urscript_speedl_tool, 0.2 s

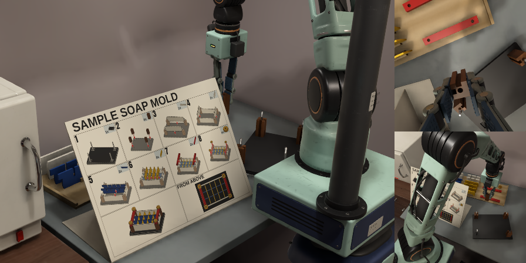R 89 630 1528, 0 100 0, 75 0 66, 23. Base. Camera 796, 1 43 90, 100 -3 0

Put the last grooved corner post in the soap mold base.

speedl(in_tool([-0.251, 0.107, -0.002, 0.03, 0.02, 1.40]), a=5)
rq_move(232)
set_base([0.000, 0.000, 0.00])
